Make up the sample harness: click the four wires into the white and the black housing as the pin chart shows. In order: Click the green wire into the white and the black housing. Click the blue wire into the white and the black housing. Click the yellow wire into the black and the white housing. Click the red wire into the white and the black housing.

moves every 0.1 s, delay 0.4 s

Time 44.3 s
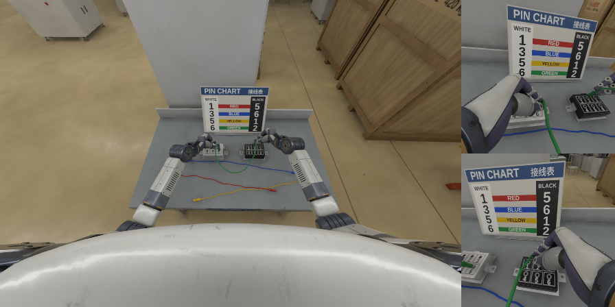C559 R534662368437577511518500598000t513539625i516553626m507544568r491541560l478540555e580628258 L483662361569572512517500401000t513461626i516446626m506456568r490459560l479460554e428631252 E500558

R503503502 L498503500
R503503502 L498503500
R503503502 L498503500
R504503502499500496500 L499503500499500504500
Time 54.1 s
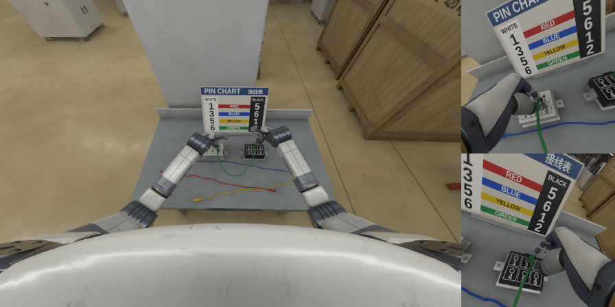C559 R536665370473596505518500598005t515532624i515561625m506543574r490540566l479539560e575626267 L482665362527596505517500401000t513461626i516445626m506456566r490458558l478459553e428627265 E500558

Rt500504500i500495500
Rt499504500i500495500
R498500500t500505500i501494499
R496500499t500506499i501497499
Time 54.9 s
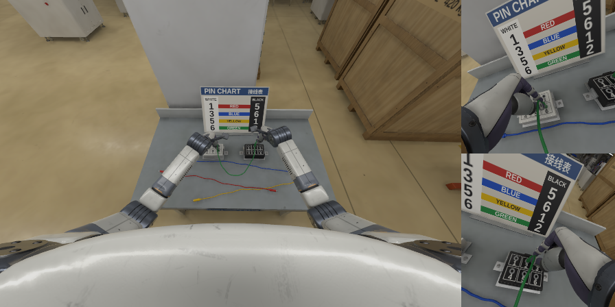C559 R536665371473596505518500598000t515538625i516553626m506543574r490540566l479539560e575626267 L482665362527596505517500401000t513461626i516445626m506456566r490458558l478459553e428627265 E500558

R499507500m500500497r500500497
R500508500t500510497m500500497r500500497l501501497
Rm500500497r500500497
R501508499m500500497r500500497l500500498
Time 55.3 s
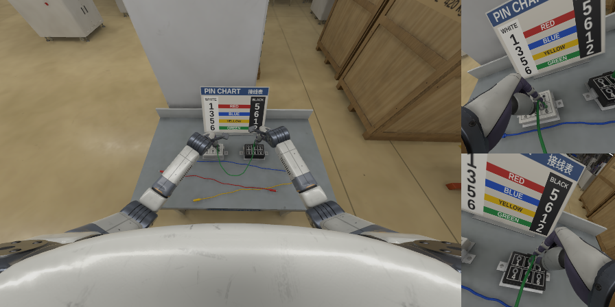C559 R534665370473596505518500598000t515538625i516553626m506543573r490540565l479539559e574627267 L483665362527596505517500401000t513461626i516445626m506456566r490458558l478459553e428627265 E500558

Rm500500497r500501498l500501498
Rr500501498
Rm500501498
Rt500509497i502491497r500501499l500501499
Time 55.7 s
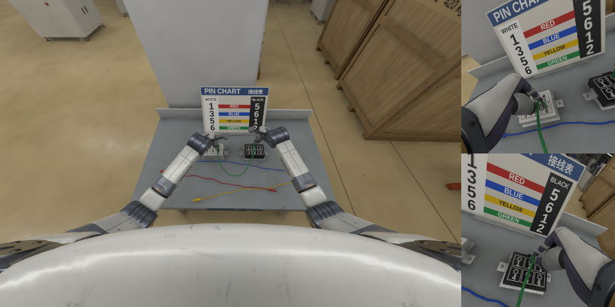C559 R534665371473596506518499598000t516538625i516553626m506543569r490540561l479540555e574627267 L483666362527596505517501401000t513461626i516445626m506456566r490458558l478459553e428627265 E500558

R501510498t500508497i501492497
R502512498m500500501r500501501l500500501
R502513498t500508498i501494498
R502512498t500509498m500499502r500500502
R501512498l501499501
R501514498m500500502
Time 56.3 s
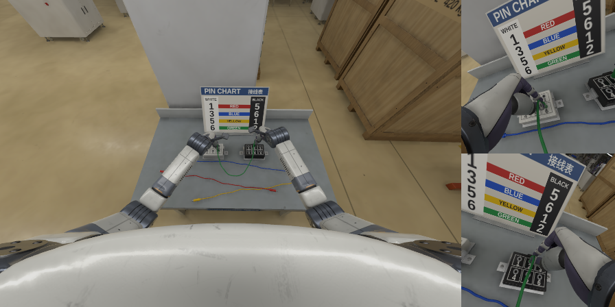C559 R534665371473596506518499598000t516538625i517552626m506544566r490541559l478541553e574627267 L483665362527596505517501401000t513461626i516445626m506456566r490458558l478459553e428627266 E500558

R501515498t500510498r500500501l501499501
R501516497l500500501 Lt503487496
Rm500500501
R500514497i500495498
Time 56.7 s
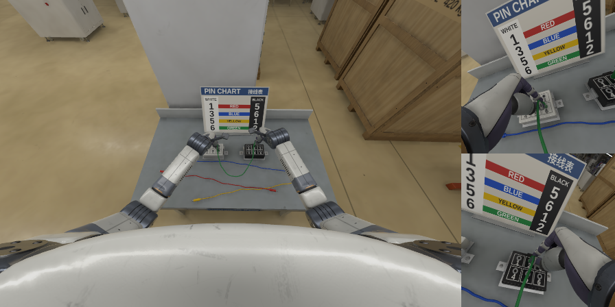C559 R535667371473596506518499598000t516536626i517551625m506544568r490541560l478540555e574627267 L483665362527596505517501401000t513461626i516445626m506456566r490458558l478459553e428627266 E500558

Rt500511497r500500501
hold
hold
hold
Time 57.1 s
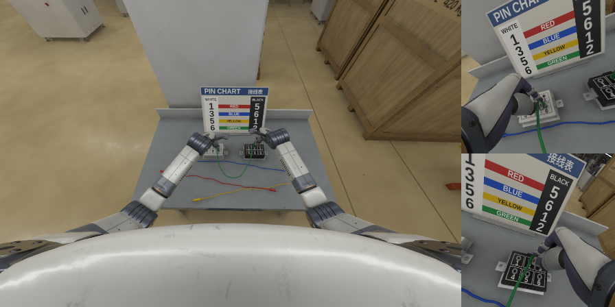C559 R535667371473596507518498598000t515536626i517550625m506544569r490541561l479540556e574627267 L482665362527596505517501401000t513461626i516445626m506456566r490458558l478459553e428627266 E500558

hold
R500511497t500513497i501493498
R500508497t501514496i502492497m500500499r500500499l500500499
R500505497m500500498r500500497l500500498
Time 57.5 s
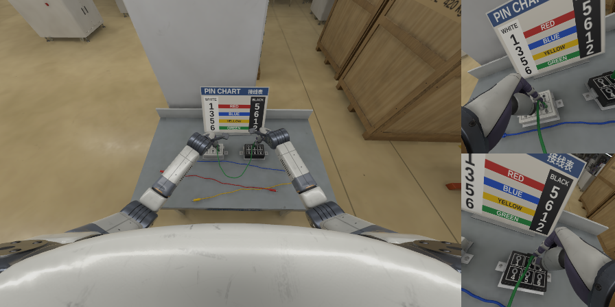C559 R535667371473596507518498598000t515536626i517550625m506544570r490541562l479540556e574627267 L483665362527596505517501401000t513461626i516445626m506456566r490458558l478459553e428627266 E500558

R500502498t501514496m500500497
R500499499i501489496l500501498
R500498499m500500498r499501498
R500498499
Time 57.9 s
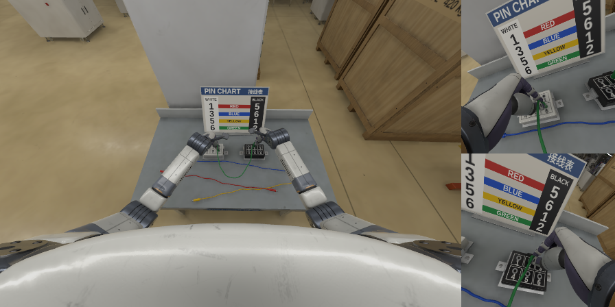C559 R535667371473596506518499598000t515536626i517551625m506544570r490541562l479540556e574627267 L483665362527596505517501401000t513461626i516446626m506456566r490458558l478459553e428627266 E500558

Rt501510497i501490497r500501500
Rm500500501r500500501l501500501
R500499500l501499501
Rm500500502r500499501
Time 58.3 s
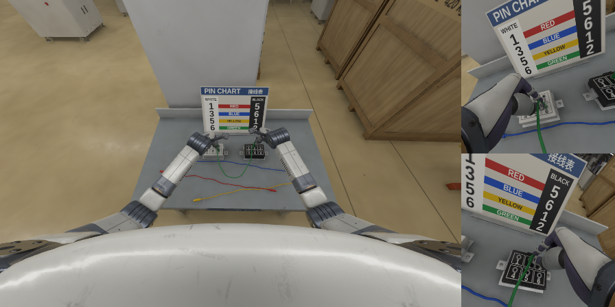C559 R535667370473596505518500598000t514539626i517553626m506544566r490541559l478541553e574627266 L482665362527596505517500401000t513461626i516446626m506456566r490458558l478459553e428627265 E500558

Rt502509497i502491497
Rt502503499i501498499m500500502r500500502l500500502 Lt502494498i501505498m500500502r500501502l501501501
Rt501491499i499510500m500500505r500500502l500500502 Lt502507500i499492500m500501505l500500502
Rt501484499i498518499m500500506 Lt502516499i499483499m500501508r500502507l501502504
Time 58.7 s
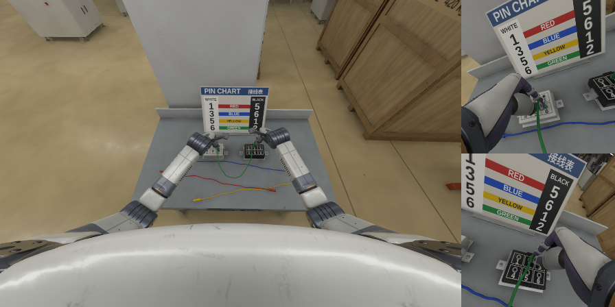C559 R535666370473596505518500598000t513539625i516553626m506544567r490542560l479540554e574627266 L482665362527596505517500401000t513461626i516446626m506456566r490458558l478459553e428627265 E500558

Rt501482499i498519499r500500502l500500502 Lt502518499i499482499m500500506l501502504
Rt501488500i499512500r500500502 L500499500i499487499m500500502l501502503
R500500500t500495500r500500502l500500502 Lt500506499i499495500m500500501l500500502
Rr500500502 Lr500500501
hold
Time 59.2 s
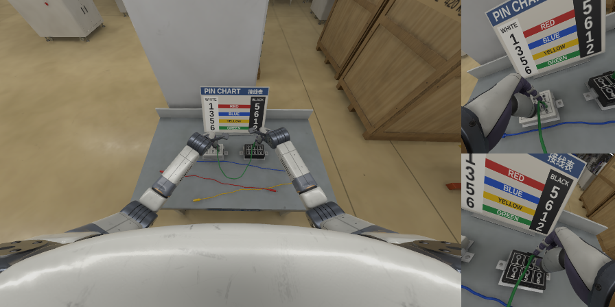C559 R535666370473596505518500598004t515533625i516560626m506544572r490541562l478540556e574627266 L482666362527596505517500401003t514466626i516440626m506457570r490459561l478460555e428627265 E500558

Rl501500501 Li500501500l500500501
R501500500r500499501 L499499500
R504497499 L495497499
R508494498r500499501l500499501 L489494498
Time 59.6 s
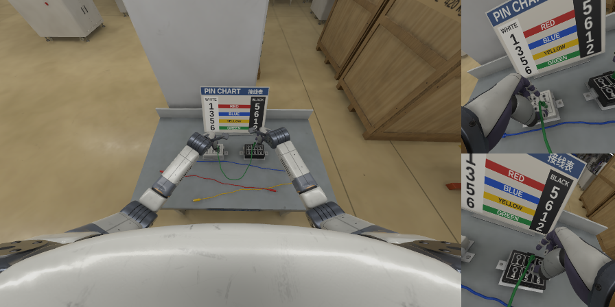C559 R535666370473596505518500598022t515521625i515572626m506544574r490541564l478540558e574627266 L482666362527596505517500401022t515479624i515427625m507457573r490460565l479461559e428627265 E500558

R511492497 L486493497
R513491495 L483492497
R522488490499500498500 L474488495500501502500
R532485484499500495500 L463485492500501505500
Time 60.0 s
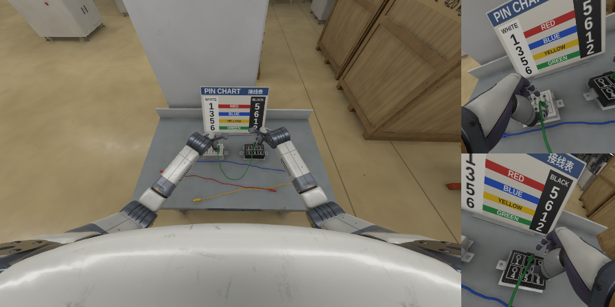C559 R535666370473596505518500598022t515521625i515572626m506544574r490541565l479540559e575627266 L482665362527596505517500401022t515479624i515428626m507457574r490460566l479461559e427627265 E500558

R537487480499500489500 L461487490501503510500
R535493476499501484500 L466493490501504515500e473491496
R532499474498501480500 L472500490501505518500
R530504472498501479500 L476504492501505519500
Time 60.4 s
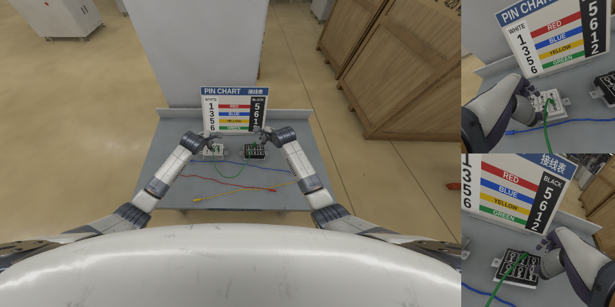C559 R541662368474596505518500598022t515521625i515572626m506544574r490540566l478539560e579626264 L475662360527596505517501401022t515479624i515428626m507457574r490460566l479461560e422626263 E500558

R529509472498501479500 L480510491501505518500
R528513470498501479500 L483513491502505519500
R525517470497501479500 L486517491502505519500
R523519471497500479500e511498483 L488519492502506519500
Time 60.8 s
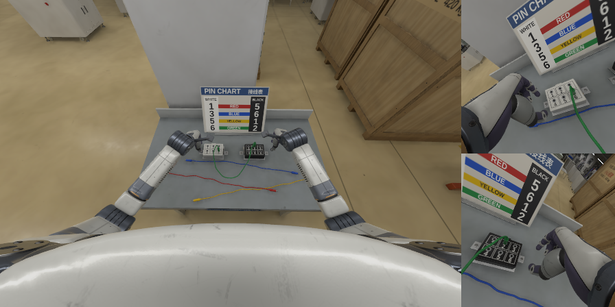C559 R555659359492600504519498598022t515521625i515572626m506544574r490540566l478539560e587626258 L461659357510599506512504401022t515479624i515428626m507457574r490460566l479461560e412623261 E500558

R520521474498500479500e508499486 L491521494501505518500
R518522476498500479500 L494523494501505519500
R514524479498501479500 L497523495502505519500
R512524482498501479500 L498524495502505519500
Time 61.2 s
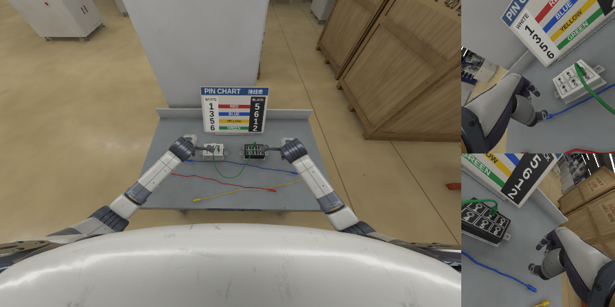C559 R567663348520598501519495598022t515521625i515572626m506544574r490540566l478539560e592625250 L453663353486599508504508400022t515479624i515428626m507457574r490460566l479461560e409622260 E500558

R507525487498501481500 L499524496502505517500
R504523491498501483500 L500523497501504515500
R501515496499500489500 L501515499501503510500
hold
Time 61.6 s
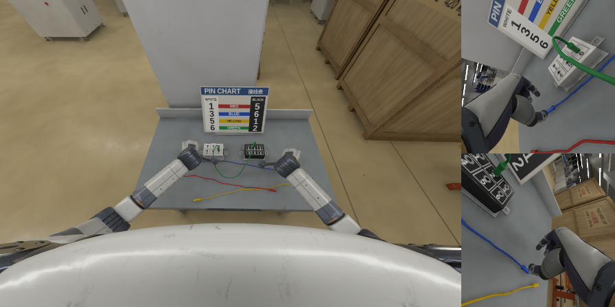C559 R575671338546589499518492598022t515521625i515572626m506544574r490540566l478539560e594625245 L450671351463592511494510401022t515479624i515428626m507457574r490460566l479461560e410623259 E500558

hold
hold
R500503500499502497500t500506500i500494500 L500503500500499505500t500495500i500506500
R500505501499503494500 L501506501501497510500
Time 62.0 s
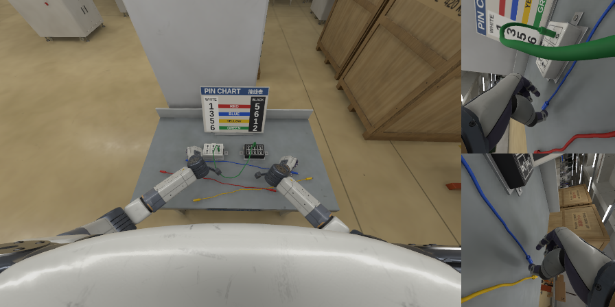C559 R578679334564577497517491598022t515521625i515572626m506544574r490540566l478539560e590627245 L449679350446583515487510401022t515479624i515428626m507457574r490460566l479461560e414625259 E500558

R499508501498503492500i500493500 L503509502501497514500i500506500
R499508502498503492500t500505500i500493500 L503510502502497514500t500496500i500506500
R499509501499502493500t500505500i500493500 L502511501501497512500t500496500i501506500
R499509500499501495500i500493500 L501510501501498509500t500496500i501506500
